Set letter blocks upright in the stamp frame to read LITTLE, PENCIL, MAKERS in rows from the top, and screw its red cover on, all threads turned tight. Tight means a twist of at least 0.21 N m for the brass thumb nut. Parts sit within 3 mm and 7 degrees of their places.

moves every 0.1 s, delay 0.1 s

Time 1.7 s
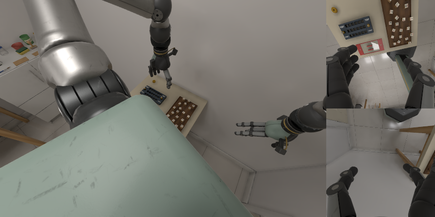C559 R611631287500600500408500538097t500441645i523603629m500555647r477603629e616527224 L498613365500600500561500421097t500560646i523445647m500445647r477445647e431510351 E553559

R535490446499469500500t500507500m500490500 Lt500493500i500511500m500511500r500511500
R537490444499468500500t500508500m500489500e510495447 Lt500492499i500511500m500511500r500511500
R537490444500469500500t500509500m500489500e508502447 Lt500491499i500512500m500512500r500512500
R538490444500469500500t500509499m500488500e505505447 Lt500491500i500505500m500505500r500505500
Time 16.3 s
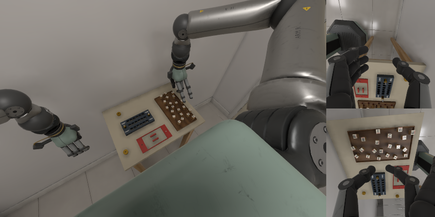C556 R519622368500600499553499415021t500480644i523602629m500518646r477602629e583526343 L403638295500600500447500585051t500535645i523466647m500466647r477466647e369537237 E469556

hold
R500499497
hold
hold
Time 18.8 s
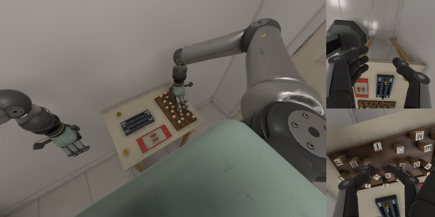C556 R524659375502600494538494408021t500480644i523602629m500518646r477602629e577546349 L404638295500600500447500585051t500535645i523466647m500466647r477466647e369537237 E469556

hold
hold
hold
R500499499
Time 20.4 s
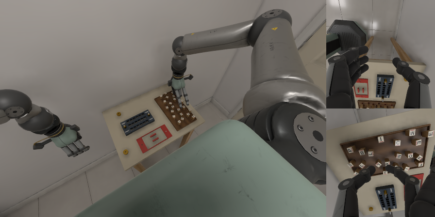C556 R521644376501600496542496409021t500480644i523602629m500518646r477602629e579540348 L403638295500600500447500585051t500535645i523466647m500466647r477466647e369537237 E469556

R494476500501497501500
R493475500501497500500
R494475500501497500500
R494476500501497500500
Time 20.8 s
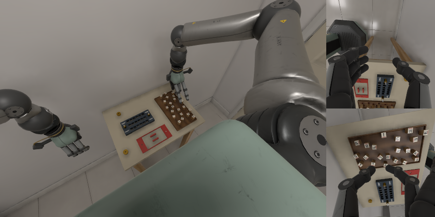C556 R518633376501600498546498411021t500480644i523602629m500518646r477602629e579534347 L403638295500600500447500585051t500535645i523466647m500466647r477466647e369537237 E469556

R494476500501497500500
R494478500501497500500
R496486500501497500500
R498495499
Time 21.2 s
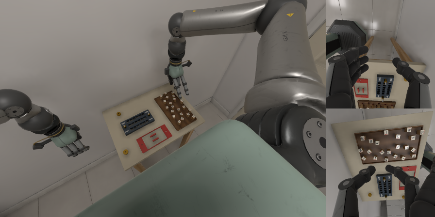C556 R515623377500600500550499414021t500480644i523602629m500518646r477602629e578530346 L403638295500600500447500585051t500535645i523466647m500466647r477466647e369537237 E469556

hold
R500500499
hold
R500499499
R500499500
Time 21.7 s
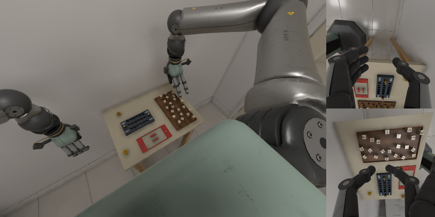C556 R515622377500600500552500414021t500480644i523602629m500518646r477602629e578529346 L403638295500600500447500585051t500535645i523466647m500466647r477466647e369537237 E469556

R501499502
R502502506
R503511511499500500500
R503520514
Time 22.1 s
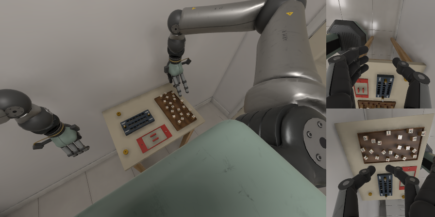C555 R515622379500600500552500414021t500480644i523602629m500518646r477602629e577530347 L404638295500600500447500585051t500535645i523466647m500466647r477466647e369537237 E469556

R503525516499500499500
R503525516499500499500
R503524516
R504524516500500499500
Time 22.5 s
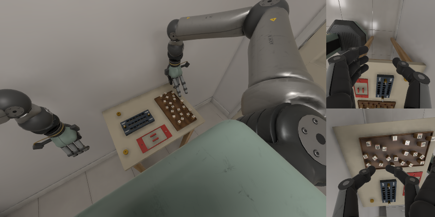C556 R516634386501600497552497414021t500480644i523602629m500518646r477602629e572534349 L404638295500600500447500585051t500535645i523466647m500466647r477466647e369537237 E469556

R503524516499500499500e481509506
R502524515
R503524515499500499500
R503524514
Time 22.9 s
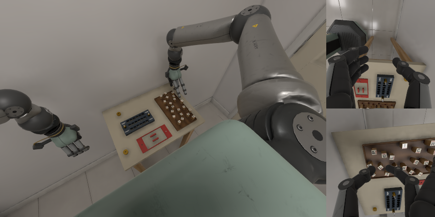C556 R518645394503600496552495415021t500480644i523602629m500518646r477602629e566539351 L404638295500600500447500585051t500535645i523466647m500466647r477466647e369537237 E469556

R502524511500500500500e486522504
R502523506e490523502
R502518501
R500511499
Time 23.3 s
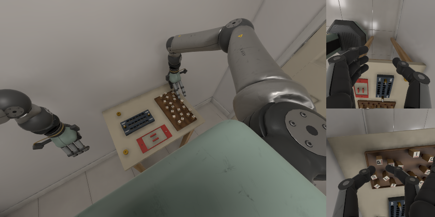C556 R519656398503600495552494415021t500480644i523602629m500518646r477602629e560547353 L404637295500600500447500585051t500535645i523466647m500466647r477466647e369536237 E469556

R499506499
R500504498
hold
hold
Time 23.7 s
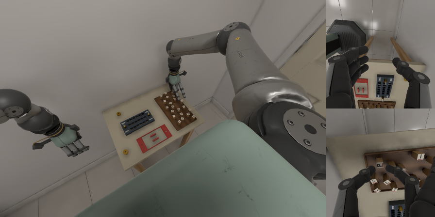C556 R518659399503600495552494415021t500480644i523602629m500518646r477602629e559549353 L404637295500600500447500585051t500535645i523466647m500466647r477466647e369536237 E469556

R500499499
R501503499
R501506499
R501508500
R500508499
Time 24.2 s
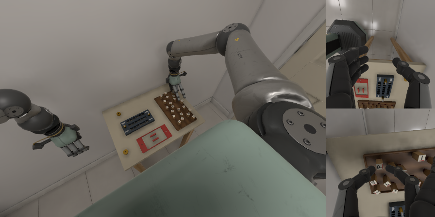C556 R519660399503600495552494415021t500480644i523602629m500518646r477602629e559550353 L404637295500600500447500585051t500535645i523466647m500466647r477466647e369536237 E469556

R501507498
R501504499
R500501499
hold
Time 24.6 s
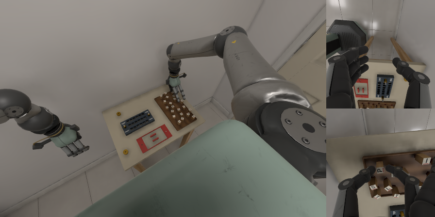C556 R519663399503600495552494415021t500480644i523602629m500518646r477602629e558552353 L404637295500600500447500585051t500535645i523466647m500466647r477466647e369536237 E469556

hold
hold
Rt500499500
Rt500503500m500497500
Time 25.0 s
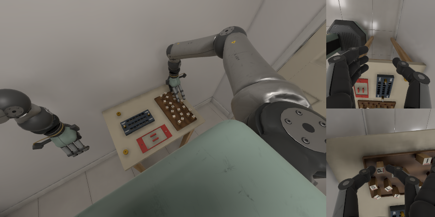C556 R519664399503600495552494415021t500480644i523602629m500518646r477602629e558553353 L404637295500600500447500585051t500535645i523466647m500466647r477466647e369536237 E469556

Rt500504500m500495500
hold
Rt500504500m500495500
Rt500499500m500499500
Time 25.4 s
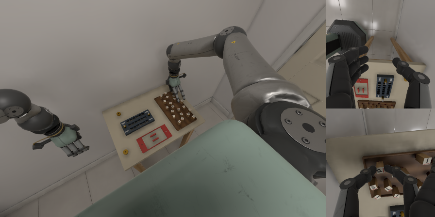C556 R519664399503600495552494415014t500483645i523602629m500515647r477602629e558553353 L404637295500600500447500585051t500535645i523466647m500466647r477466647e369536237 E469556

Rt500504499i500499501m500492497r500499501
Rt500508497i500495504m500486494r500495504
Rt500512495i500494505m500482491r500494505
R501495499t500512495i500494505m500483492r500494505
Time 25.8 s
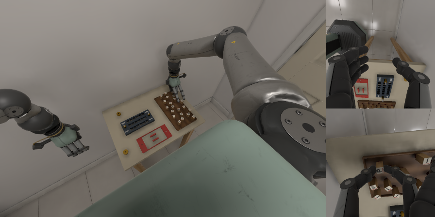C556 R519664399503600495552494415011t500483645i523599632m500512646r477599632e558552353 L404637295500600500447500585051t500535645i523466647m500466647r477466647e369536237 E469556

R501488499t500513495i500494505r500494505
R500479499i500493505r500493505
R500473498i500493504r500493504
R495475494i500493504r500493504
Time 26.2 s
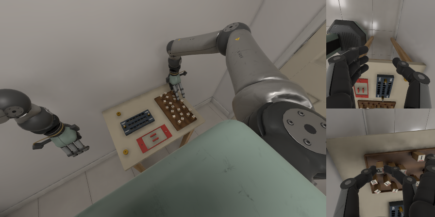C556 R519657399503600495552495415010t500484644i523592638m500512646r477592638e559550353 L404637295500600500447500585051t500535645i523466647m500466647r477466647e369536237 E469556

R486481487499500500500i500493504r500493504
R474488476497500500500i500493504r500493504
R462495465496500501500i500493504r500493504
R454499459496500501500i500493503r500493503
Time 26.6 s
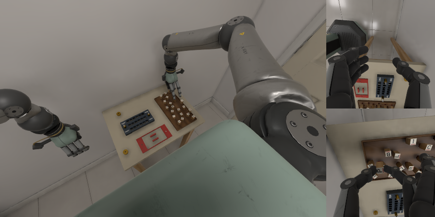C556 R510651392502600493552492415010t500484644i523583642m500512646r477583642e559546353 L403637295500600500447500585051t500535645i523466647m500466647r477466647e369536237 E469556

R452499457496500501500e474500503
R454499457495500501500
R453499457495500502500
R453500456496500502500
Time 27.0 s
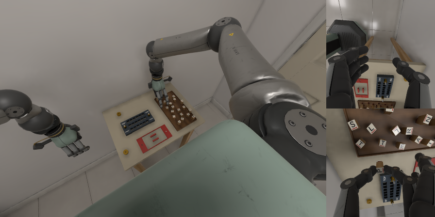C556 R493651376501599487552488415010t500484644i523578645m500512646r477578645e551547354 L404638295500600500447500585051t500535645i523466647m500466647r477466647e369537237 E469556

R454499457496500501500
R454499458495500501500
R453499458495500502500
R454499458496500502500
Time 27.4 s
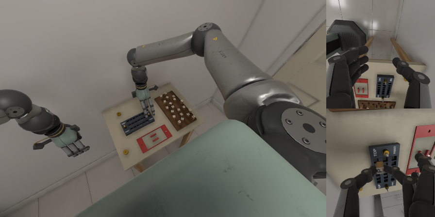C556 R470651355500598480552483416010t500484644i523577645m500512646r477577645e537550353 L404638295500600500447500585051t500535645i523466647m500466647r477466647e369537237 E469556

R454499457496500501500
R463502465496500501500e465506490
R475506477
R487507487499500501500
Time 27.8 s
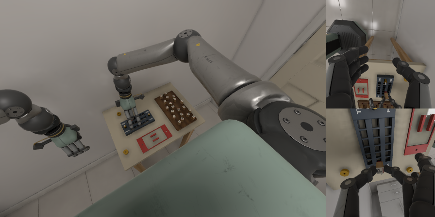C555 R453652340499597475552479417010t500484644i523577645m500512646r477577645e522553349 L404638295500600500447500585051t500535645i523466647m500466647r477466647e369537237 E469556

hold
hold
hold
hold
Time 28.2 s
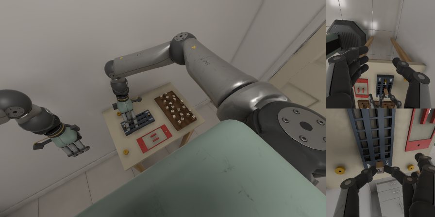C556 R449654337498597474552479417010t500484644i523577645m500512646r477577645e519555348 L404638295500600500447500585051t500535645i523466647m500466647r477466647e369537237 E469556

hold
hold
R502499500
hold
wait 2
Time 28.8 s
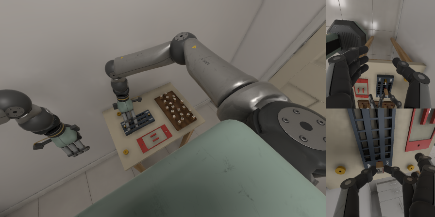C555 R450654337498597474552479417010t500484644i523577645m500512646r477577645e519555348 L404638295500600500447500585051t500535645i523466647m500466647r477466647e369537237 E469556

R501503499
R502507499
R502510499
R501511499
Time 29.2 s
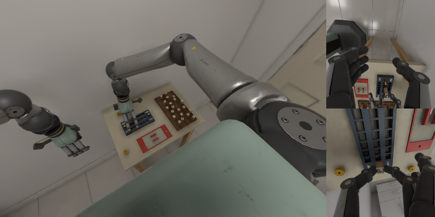C555 R450656337498597474552479417010t500484644i523577645m500512646r477577645e519556348 L404638295500600500447500585051t500535645i523466647m500466647r477466647e369537237 E469556

R501509499
R501506499
R501502500
hold
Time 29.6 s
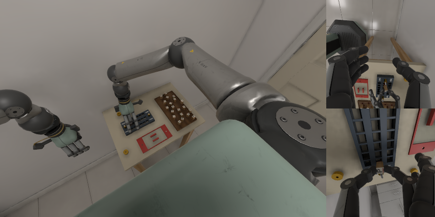C556 R450660337498597474552479418010t500484644i523577645m500512646r477577645e518558347 L404638295500600500447500585051t500535645i523466647m500466647r477466647e369537237 E469556

hold
R501503498501500501500
R501507497502500501500
R501507497
R501504498
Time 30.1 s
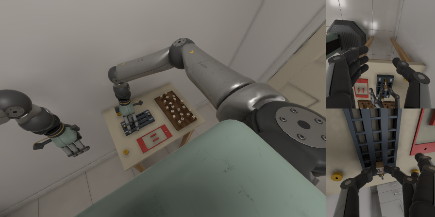C555 R450661336497597475553480417010t500484644i523577645m500512646r477577645e518559347 L404638295500600500447500585051t500535645i523466647m500466647r477466647e369537237 E469556

R501501500
R502500502
R502500502
R502500501502500500500
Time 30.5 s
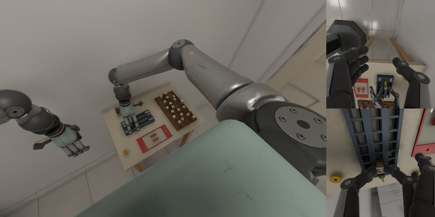C555 R450663337497597476553481417010t500484644i523577645m500512646r477577645e518560347 L404638295500600500447500585051t500535645i523466647m500466647r477466647e369537237 E469556

R501500497508500499500
R500500495513500498500
R500500494514500497500
R500500495512500497500
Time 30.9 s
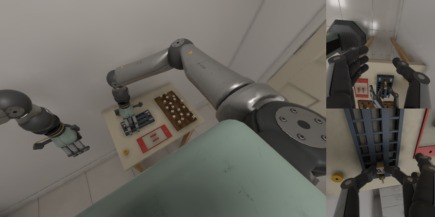C555 R450663336499599486552488416010t500485644i523577645m500513646r477577645e517559347 L404638295500600500447500585051t500535645i523466647m500466647r477466647e369537237 E469556

R500501496507500499500
R501502498
R501503499501500499500
R501503499
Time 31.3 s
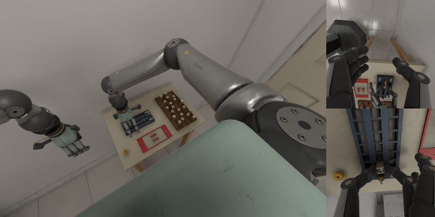C555 R450664335501600497552497415010t500485644i523577645m500513646r477577645e514558346 L404638295500600500447500585051t500535645i523466647m500466647r477466647e370537238 E469556

R501502499
hold
hold
R501499499t500509496m500487495
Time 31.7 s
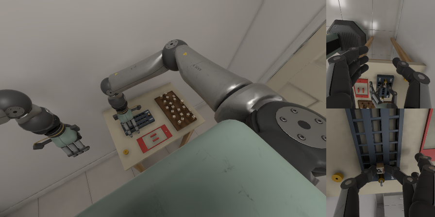C555 R450665335502600498552497415010t500485644i523577645m500513646r477577645e513559345 L404638295500600500447500585051t500535645i523466647m500466647r477466647e369537237 E469556

Rt500503499m500495499
Rt500499500m500501500
hold
Rt500499500m500500499
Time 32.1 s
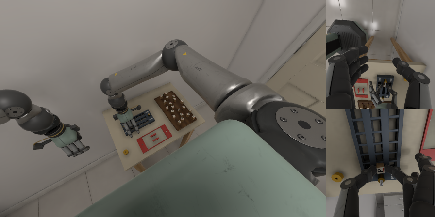C555 R449665335502600497552497415013t500483644i523577645m500515647r477577645e512559345 L404638295500600500447500585051t500535645i523466647m500466647r477466647e369537237 E469556

Rt500499500m500500499
Rt500497500i500502499m500502500r500502499
Rm500502500
R501498499i500503499m500502500r500503499
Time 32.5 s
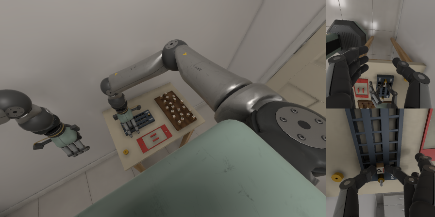C555 R449665335502600497552497415017t500481644i523578644m500516646r477578644e512559345 L404638295500600500447500585051t500535645i523466647m500466647r477466647e369537237 E469556

R501489499i500513493m500502500r500513493
R503480501500501500500i500516491r500517491
R511477506500504500500i500516490r500516490
R521480511500508500500i500512491r500511492
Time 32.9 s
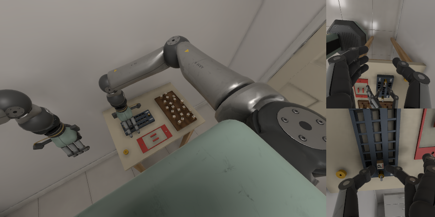C555 R450661335502600498552497414020t500480644i523589639m500518646r477590639e513556346 L404638295500600500447500585051t500535645i523466647m500466647r477466647e369537237 E469556

R535488521500514500500i500508494m500501500r500504496
R547496528499519500500i500505496r500504497
R553499531499521500500r500504496e553499512
R553499531499521500500r500504497e552497508
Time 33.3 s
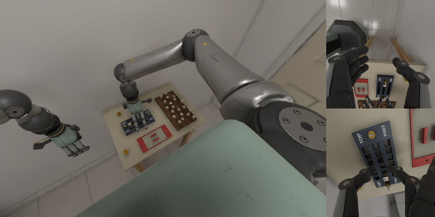C555 R466655345502600497530496405021t500480644i523602630m500519646r477597634e529554351 L404638295500600500447500585051t500535645i523466647m500466647r477466647e369537237 E469556

R553499531500521500500i500501499r500504496e550498505
R551499530500521500500i500502498e549500501
R552499530500522500500r500503497e546500499
R551499530499521500500e543500496
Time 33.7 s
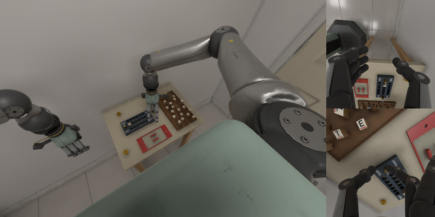C556 R488655359500600496498496400021t500480644i523601631m500519646r477601631e552553354 L404638295500600500447500585051t500535645i523466647m500466647r477466647e369537237 E469556

R552500531499521500500i500503497e539499495
R550501529499520499500
R538504521500515499500
R524509513500510499500
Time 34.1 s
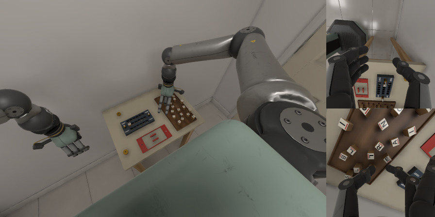C556 R510656372499600494468494405021t500480644i523601631m500519646r477602629e570552351 L403638295500600500447500585051t500535645i523466647m500466647r477466647e369537237 E469556

R509508506
R502505501500501500500
hold
R500500498
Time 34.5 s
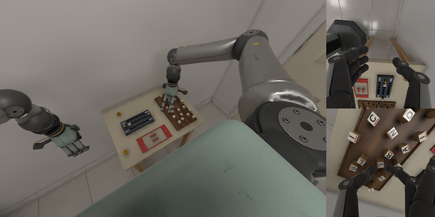C556 R514659374499600494462494408021t500480644i523601631m500519646r477602629e574554350 L404638295500600500447500585051t500535645i523466647m500466647r477466647e369537237 E469556

hold
hold
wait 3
R499499499
hold
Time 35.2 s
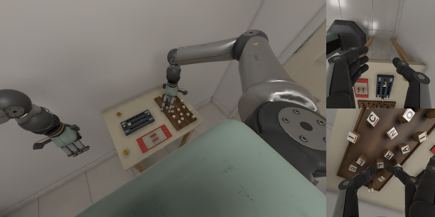C556 R514659374499600494463494407021t500480644i523601631m500519646r477602629e574554350 L404638295500600500447500585051t500535645i523466647m500466647r477466647e369537237 E469556

hold
hold
R501506498
R501512498
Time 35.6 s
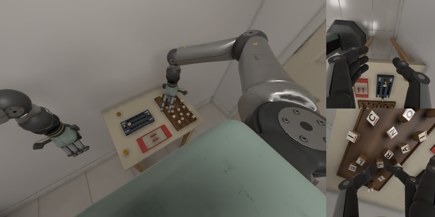C556 R513659374499600494463494407021t500480644i523601631m500519646r477602629e574554350 L404638295500600500447500585051t500535645i523466647m500466647r477466647e369537237 E469556

R500511499
R499507499
R500503499
hold
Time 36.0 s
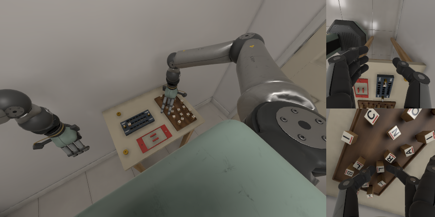C556 R513664374499600494463494407021t500480644i523601631m500519646r477602629e572556350 L404638295500600500447500585051t500535645i523466647m500466647r477466647e369537237 E469556

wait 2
Rt500502500i500502498m500498500
Rt500504500m500496500
hold
Rt500504500m500496500
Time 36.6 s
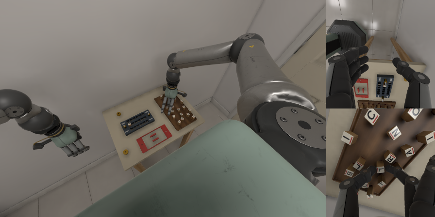C556 R514664374499600494463494407017t500482644i523600632m500516646r477602629e573556350 L404638295500600500447500585051t500535645i523466647m500466647r477466647e369537237 E469556

Rt500504500m500496500
Rt500499500m500499500
Rt500504499i500501499m500492497r500498502
Rt500508496i500498501m500485493r500495505
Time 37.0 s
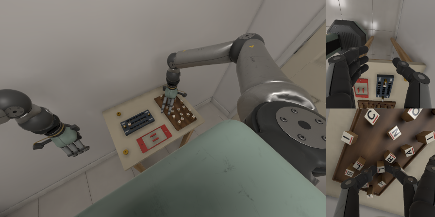C556 R514664374499600494463494407014t500484645i523600632m500515647r477602629e573556350 L404638295500600500447500585051t500535645i523466647m500466647r477466647e369537237 E469556

Rt500512495i500495504m500482492r500494505
Ri500494504m500484493r500494505
R500496499t500512495i500496503m500483493r500494505
R500489499i500498502r500493505
